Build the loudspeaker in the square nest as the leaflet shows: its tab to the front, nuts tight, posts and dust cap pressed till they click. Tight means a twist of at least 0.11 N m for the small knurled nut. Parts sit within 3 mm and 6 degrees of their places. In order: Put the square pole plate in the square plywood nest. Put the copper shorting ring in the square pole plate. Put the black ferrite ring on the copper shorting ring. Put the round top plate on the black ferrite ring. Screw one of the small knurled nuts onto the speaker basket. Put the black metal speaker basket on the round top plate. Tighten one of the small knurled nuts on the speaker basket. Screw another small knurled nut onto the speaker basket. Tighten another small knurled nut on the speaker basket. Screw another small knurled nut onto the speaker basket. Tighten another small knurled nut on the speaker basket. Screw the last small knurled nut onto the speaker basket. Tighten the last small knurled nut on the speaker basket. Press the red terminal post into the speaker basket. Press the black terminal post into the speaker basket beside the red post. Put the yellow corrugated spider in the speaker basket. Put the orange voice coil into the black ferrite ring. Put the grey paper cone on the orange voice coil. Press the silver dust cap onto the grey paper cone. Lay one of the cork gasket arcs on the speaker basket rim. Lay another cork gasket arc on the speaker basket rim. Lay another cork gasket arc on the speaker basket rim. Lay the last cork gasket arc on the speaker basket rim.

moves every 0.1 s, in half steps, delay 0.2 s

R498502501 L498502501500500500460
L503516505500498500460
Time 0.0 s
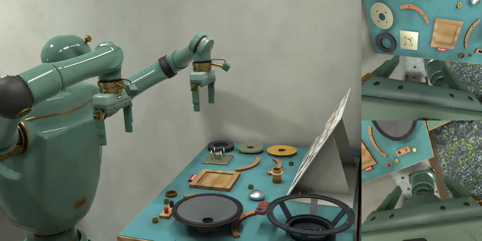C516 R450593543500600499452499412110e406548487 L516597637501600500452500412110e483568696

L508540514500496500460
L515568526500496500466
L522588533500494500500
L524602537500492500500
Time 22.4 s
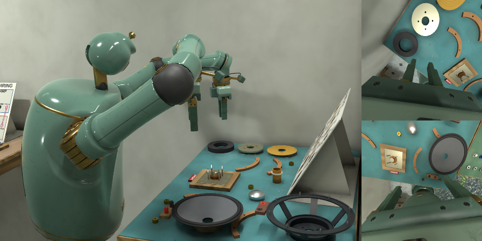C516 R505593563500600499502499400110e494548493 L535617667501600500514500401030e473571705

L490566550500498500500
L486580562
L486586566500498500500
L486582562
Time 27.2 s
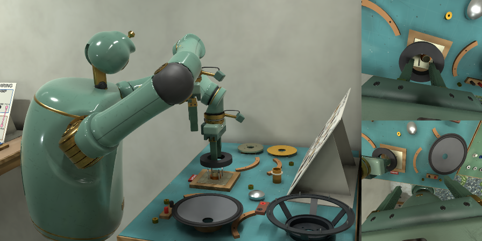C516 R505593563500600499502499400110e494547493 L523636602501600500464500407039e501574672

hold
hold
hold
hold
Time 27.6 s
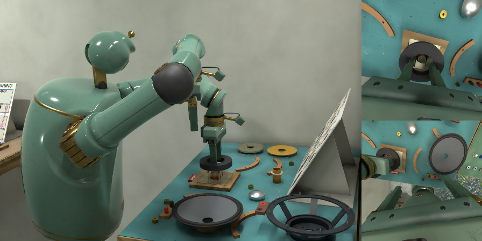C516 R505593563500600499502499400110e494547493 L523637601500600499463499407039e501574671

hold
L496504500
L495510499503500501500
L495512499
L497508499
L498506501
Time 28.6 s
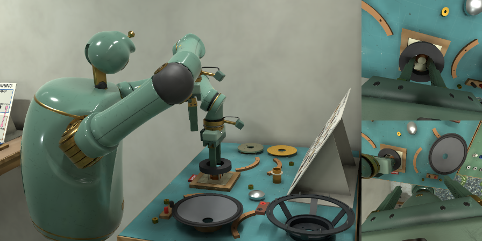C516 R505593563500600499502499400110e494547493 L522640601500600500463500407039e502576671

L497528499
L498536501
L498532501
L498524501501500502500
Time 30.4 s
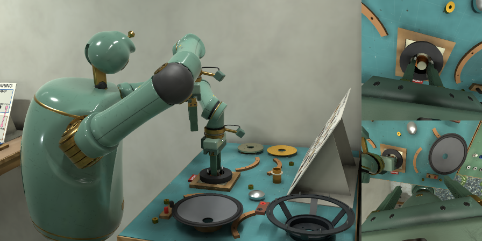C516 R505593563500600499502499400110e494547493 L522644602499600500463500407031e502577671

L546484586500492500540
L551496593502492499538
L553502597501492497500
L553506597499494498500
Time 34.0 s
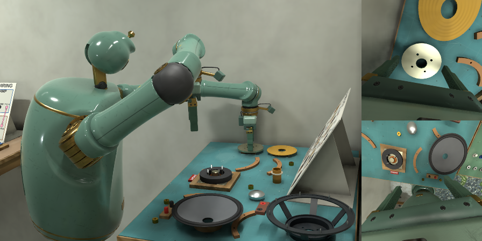C516 R505593563500600499502499400110e494547493 L563651673501600500482500402110e491590690

hold
hold
L500500500
L500500500500500500460
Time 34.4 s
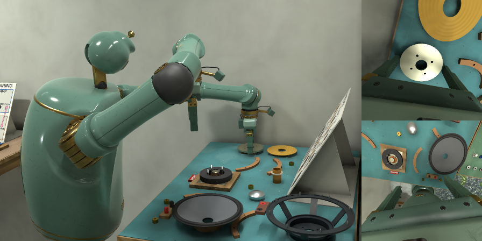C516 R505593563500600499502499400110e494547493 L562652673501600500482500402110e491591690

L500500500500500500460
L500502500500500500460
L500502500500500500490
L497502499500500500490
L497502499500500500490
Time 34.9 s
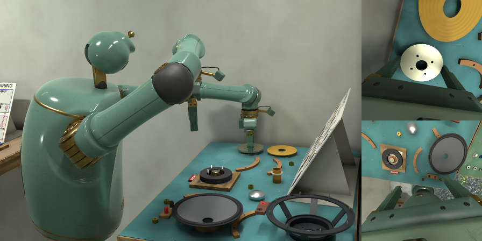C516 R505593563500600499502499400110e494547493 L563652673501600500482500402102e491591690

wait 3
L500502500
hold
hold
L500478500
L499452498
L497424495
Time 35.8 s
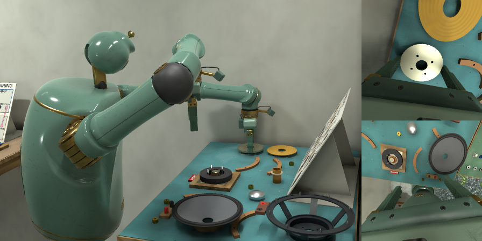C516 R505593563500600499502499400110e494547493 L562652673501600500482500402102e491590690

L488414484
L472440454
L457474423
L448496408
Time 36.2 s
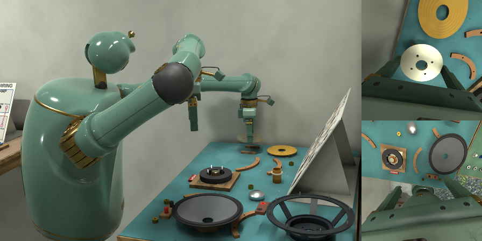C516 R505593563500600499502499400110e494547493 L561637671501600500482500402102e490583691

L445498407
L445500407
L445500407
L447500406e513480483
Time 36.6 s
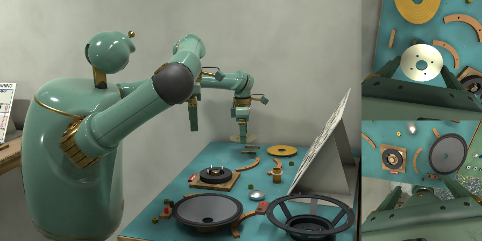C516 R505593563500600499502499400110e494547493 L551636652502600500482500402102e489581692

L446500404
L447500406
L447496406
L445498407
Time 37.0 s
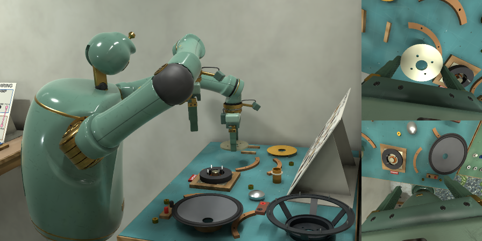C516 R505593563500600499502499400110e494548493 L540636633501600500482500402102e493577688

L445500407
L450504411
L454508418
L462514436
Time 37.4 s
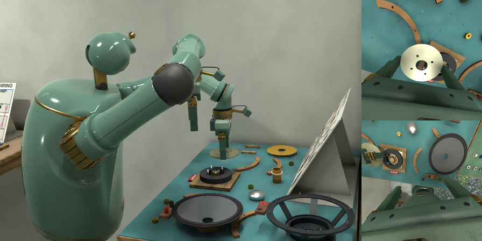C516 R505593563500600499502499400110e494547493 L529636614501600500482500402102e498574678

L475514457
L485510479
hold
L498498501500500500500
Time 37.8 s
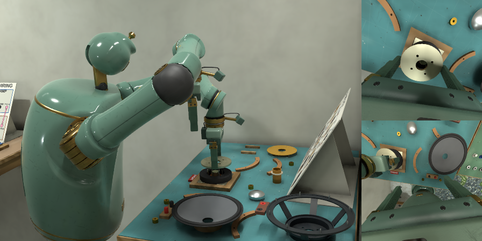C516 R505593563500600499502499400110e494548493 L522639601501600499482499402102e501574671

L500498500
hold
hold
hold
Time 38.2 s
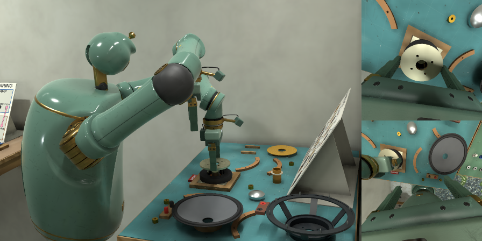C516 R505593563500600499502499400110e494548493 L522639601501600499482499402102e501574671

L498506501
L498514501
L500516500500498500500
L499512498
hold
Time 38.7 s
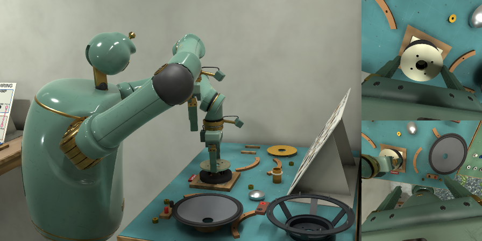C516 R505593563500600499502499400110e494548493 L522641601501600499482499402102e502575671

hold
L498500501
hold
hold
hold
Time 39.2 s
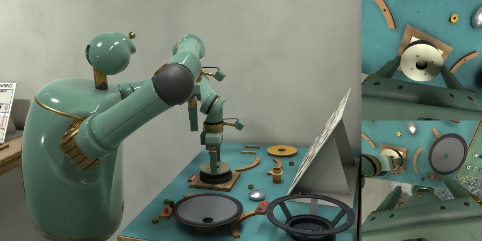C516 R505593563500600499502499400110e494548493 L522642601501600499483499402102e502576671

L498512501
L498524501
L498524501
L499516498
hold
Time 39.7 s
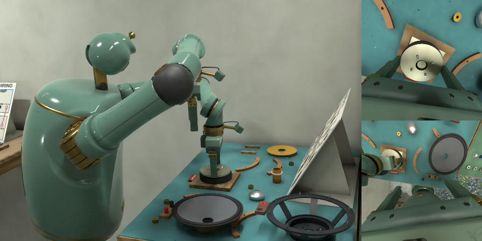C516 R505593563500600499502499400110e494548493 L522646601501600499482499402102e502578671

hold
hold
L498508501500502500514
hold
hold
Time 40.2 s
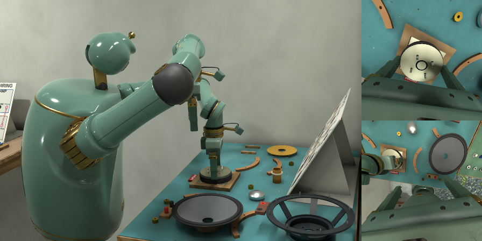C516 R505593563500600499502499400110e494548493 L522646601501600499482499402102e502578671

hold
L500494500
L503474498
L520458486500504500460
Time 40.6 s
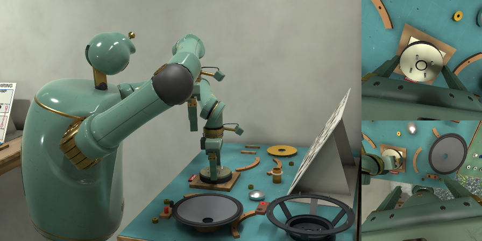C516 R505593563500600499502499400110e494548493 L522647601501600500482500402110e502578670

L544458469500510500460
L566478454500514500460
L578504447500516500460
L576526448500518500460
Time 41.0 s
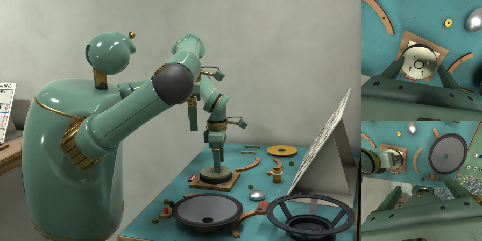C516 R505593563500600499502499400110e494547493 L528639597501600500477500403070e504575663

L571534451499516498500
L562532459499514498500
L546526468499510498500
L528518481501506497500
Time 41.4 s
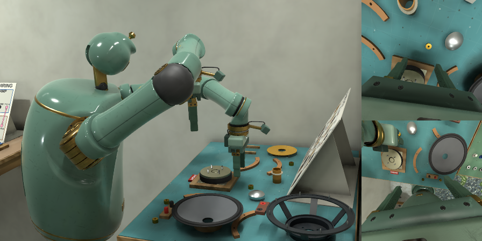C516 R505593563500600499502499400110e494547493 L544643587500600500466500406070e508583648

L512510493
hold
hold
L499500498
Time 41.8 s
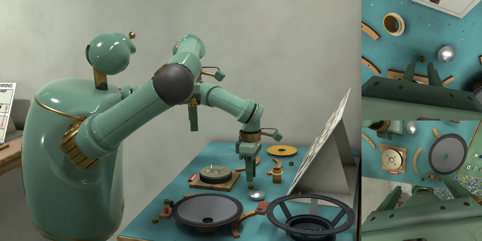C516 R505593563500600499502499400110e494547493 L549646583500600500463500407030e509585643

hold
hold
hold
L498518501
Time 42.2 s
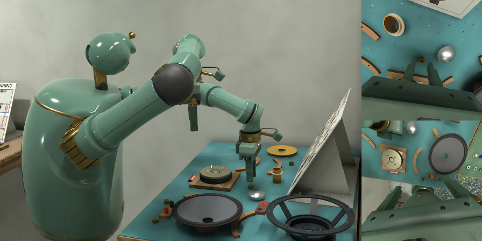C516 R505593563500600499502499400110e494548493 L549646583501600500463500407030e509585643

L497532499
L499536498
L499530498
L498522501
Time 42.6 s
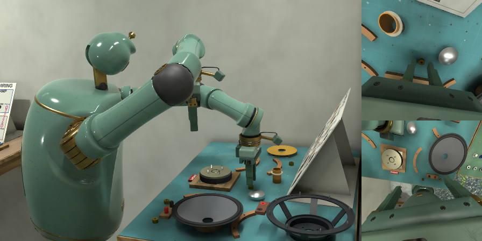C516 R505593563500600499502499400110e494548493 L549651583501600500463500407030e509588643

L498514501
hold
L500504500
L500502500500502500470
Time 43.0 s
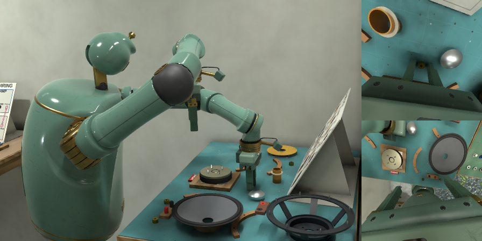C516 R505593563500600499502499400110e494548493 L549654583501600500463500407030e509590643

hold
hold
hold
hold
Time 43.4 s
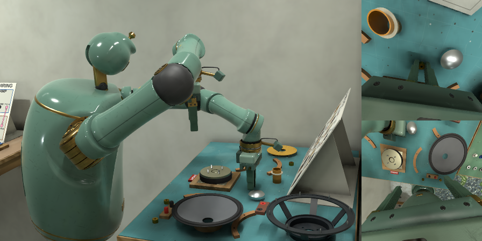C516 R505593563500600499502499400110e494548493 L549654583501600500462500408016e509590643

hold
R505524501500510500460 L500476507
R516552504500522500460 L500452519
R525578506500534500460 L504442546
R530592508500540500460 L510444576
R533602508500544500500 L511444593
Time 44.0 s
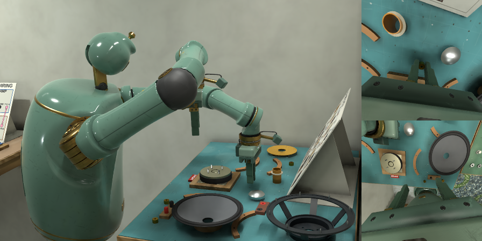C516 R508602564500600499488499401053e497553493 L550646587501600500462500408016e508585648

R534604510502546499500 L511444598
R533604508501546497500 L511446598
R532604507499544498500 L511446598
R529602506500540500500 L511448598
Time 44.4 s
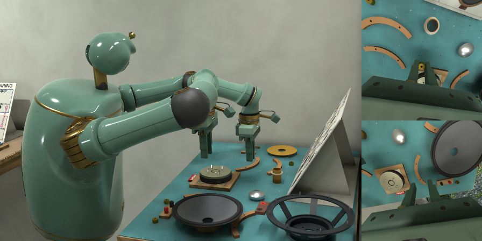C516 R515624565500600499456499410030e503565495 L553634607501600500462500408016e505579663

R526596505502534499500 L511446598500500500500
R519578505502526499500 L512448595
R511554503501516497500 L510452587
R505530501 L508462572
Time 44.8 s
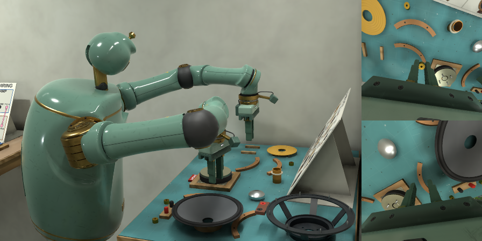C516 R520645567499600499435499424030e507577497 L556622630501600499462500408016e499574675

L504472551
R500502500500500500500 L504486526
hold
hold
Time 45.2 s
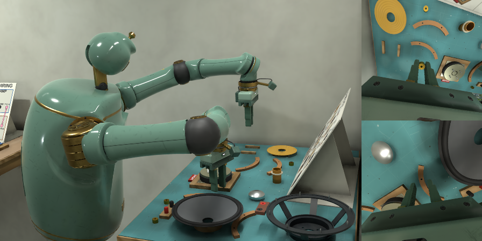C516 R521647567500600499433499425030e508580497 L557616639501600500462500408016e496571680

hold
hold
R500516500
R500532500
R498536501
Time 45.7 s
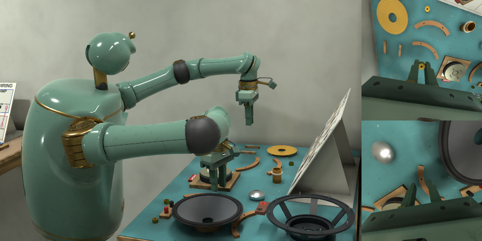C516 R521647567500600499433499425030e508580498 L557617639501600500462500408016e497571680

R498530501
R498522501
R499514498
R499506498
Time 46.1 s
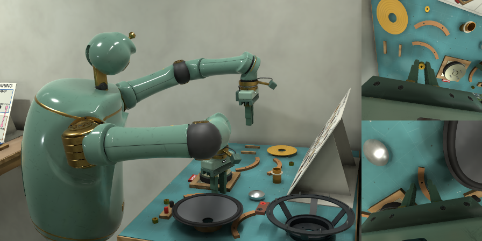C516 R521654567500600499433499425030e508584498 L557617639501600500462500408016e497572680

hold
R498500501500500500481
hold
hold
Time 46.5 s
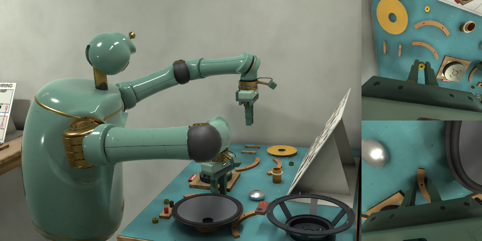C516 R521655567500600499433499425030e508584498 L557617639501600500462500408016e497572680

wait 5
R497504499
hold
hold
R502478496
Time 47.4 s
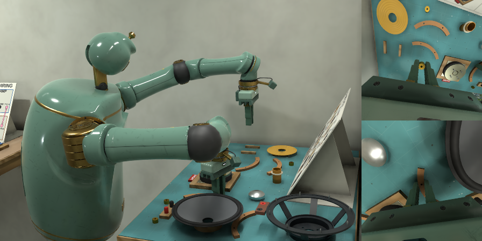C516 R521655567500600499433499425015e508584498 L557617639501600500462500408016e497572680

R509456492
R535446477
R563452461
R582456449
